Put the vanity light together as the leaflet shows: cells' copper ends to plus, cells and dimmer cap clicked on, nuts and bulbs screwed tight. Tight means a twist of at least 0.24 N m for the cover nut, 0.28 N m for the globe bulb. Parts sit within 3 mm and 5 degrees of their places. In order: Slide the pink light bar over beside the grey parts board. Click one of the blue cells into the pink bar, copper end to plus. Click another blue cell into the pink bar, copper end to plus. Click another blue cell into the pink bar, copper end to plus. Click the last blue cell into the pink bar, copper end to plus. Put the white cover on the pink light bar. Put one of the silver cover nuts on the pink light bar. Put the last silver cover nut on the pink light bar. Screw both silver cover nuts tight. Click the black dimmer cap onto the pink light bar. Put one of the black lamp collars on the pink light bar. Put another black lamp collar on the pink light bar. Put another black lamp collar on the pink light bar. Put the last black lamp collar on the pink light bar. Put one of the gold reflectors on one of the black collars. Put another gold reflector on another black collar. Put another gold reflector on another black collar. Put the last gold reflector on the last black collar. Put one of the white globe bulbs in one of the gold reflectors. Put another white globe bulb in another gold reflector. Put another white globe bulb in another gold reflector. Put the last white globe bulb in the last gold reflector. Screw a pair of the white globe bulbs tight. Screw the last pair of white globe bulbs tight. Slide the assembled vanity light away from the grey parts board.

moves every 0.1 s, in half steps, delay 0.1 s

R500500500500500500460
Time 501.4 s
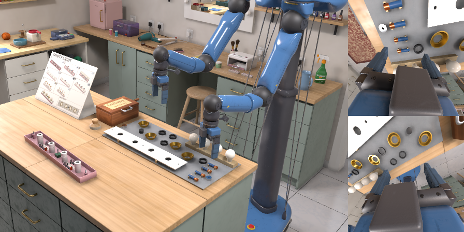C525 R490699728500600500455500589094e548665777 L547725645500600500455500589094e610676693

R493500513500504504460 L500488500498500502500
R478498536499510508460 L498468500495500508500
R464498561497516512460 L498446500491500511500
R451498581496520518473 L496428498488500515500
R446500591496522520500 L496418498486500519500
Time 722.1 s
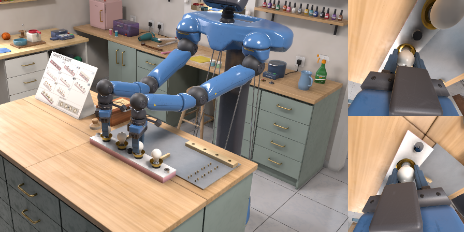C525 R428730690500600499523501597043e476690752 L469730654499600500553500585043e535681699

R502500500502618500500 L506500499498616498500
R502500500502618500500 L506500499498616498500
R502500500502616500500 L506500499500618498500
R502500500502616500500 L504500498500618498500
R502500500500618500500 L504500498500616498500
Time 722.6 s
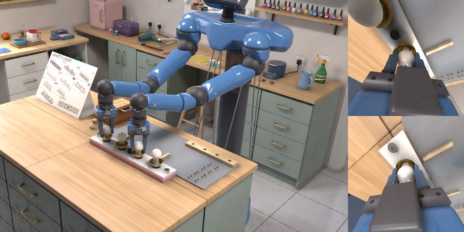C525 R428730690500600500598500522043e476690752 L470730654500600500599500490043e535681699

R502500500500618500500 L504500498500616498500
R502500500500590500500 L502500498500590498500
R502498500500542500500 L502500498500544498500
R502498500500512500500
hold
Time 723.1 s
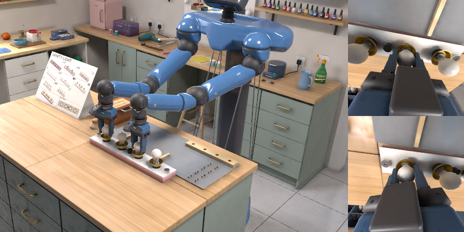C525 R428730690500600500591500459043e476690752 L470730654500600501574501433043e535681699

hold
L500500500500500500500
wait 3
R502498500500498500511 L500500500500500500511
hold
L500500500500498500500
hold
hold
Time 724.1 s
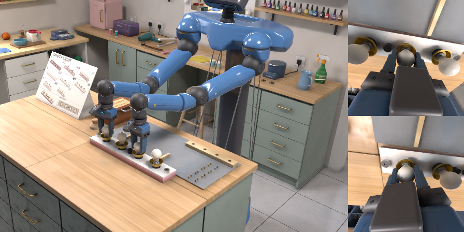C525 R428730690500600500591500459043e476690752 L470730654500600501574501432054e535681699

hold
hold
hold
R500500500500482500500 L502498500498482500500
R500500500500440500500 L500498500498438500500
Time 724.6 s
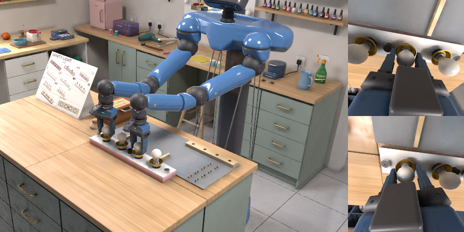C525 R429730690500600500594500465054e476690752 L470730654500600500577500437054e535681699

R500498500500402500500 L500500500500402500500
R500498500500388498500 L500498498500388500500
R500498500500384498500 L502498498500384500500
R500500502500382500500 L502498500498382500500
R500500502500382500500 L500500502498382500500
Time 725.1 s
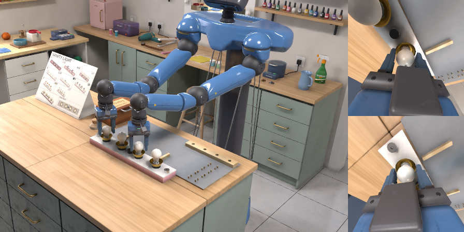C525 R429730690500600500579500562054e476690752 L470730654500600500594500534054e535681699

R500500500500382500500 L500500502500382500500
R500498500500384500500 L500500500500382500500
R502500500500384500500 L500500500500382500500
R502500500500382498500 L500498500500384500500
R500498500500382498500 L502498500498384500500
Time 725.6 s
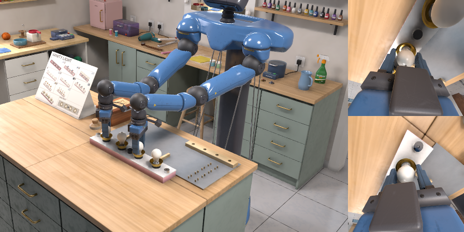C525 R429730690500600500479500598054e476690752 L470730654500600500511500599054e535680699

R500498500500382500500 L502500500498382500500
R500500502500382500500 L500500502500382502500
R500500502500384500500 L500498502500384502500
R500498500500384500500 L502500500500384500500
R502498500500382500500 L500498500500382500500
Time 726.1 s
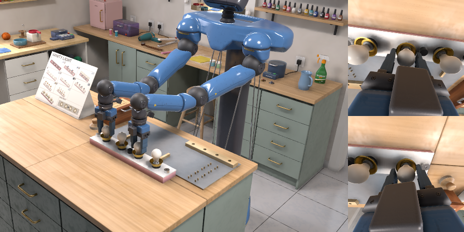C525 R429730690500600500403500524054e476690752 L470730654500600500415500553054e535681699

R502498500500382500500 L500498500500382500500
R500500500500382500500 L500500500500382500500
R500500500500384500500 L500500500498384500500
R500498500500384500500 L500498500498382500500
R500498502500382500500 L502498502500382500500
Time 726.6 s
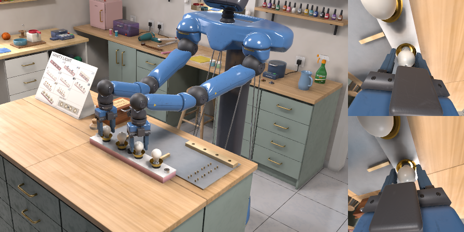C525 R429730690500600500436500423054e476690752 L470730654500600500415500447054e535680699

R500500502500382500500 L502500500500384502500
R502500500500382500500 L500500500498382502500
R502498500500384500500 L500500500500382500500
R500498500500384500500 L500498500500384500500
R500500500500396500483 L500498500500398500483
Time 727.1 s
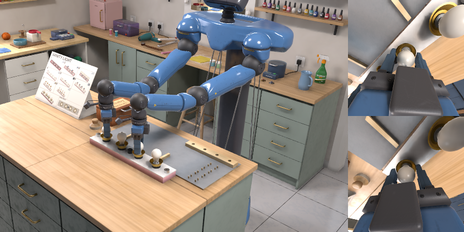C525 R429730690500600500541500409054e476690752 L470730654500600500510500401054e535681699

R500500500500442500500 L500500502500442500500
R500500500500482500500 L500500502500482500500
hold
L502498500
hold
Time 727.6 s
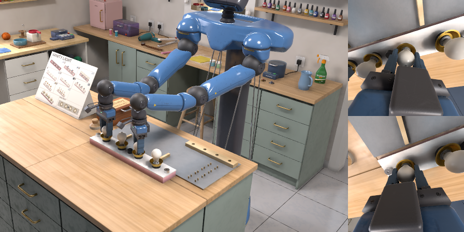C525 R428730690500600500563500423043e476690752 L470730654500600500536500407043e535681699

R502498500500512500500 L502498500500512500500
R502498500500546500492 L502498500500546500493
R502498500500578500500 L500498500500578500500
R500498500500590500500 L500498500500590500504
R500498500500590500500 L502500502500592500500
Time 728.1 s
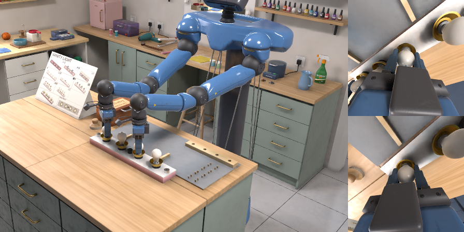C525 R429730690500600500519500402043e476690752 L470730654500600500487500401043e535681699

R502498500500592500500 L502500502500592500500
R502498500500592500500 L502500502500592500500
R502498500500590500500 L502500502500592500500
R502498502500590500500 L502500502500592500500
R502498502500592500500 L502500502502592498500
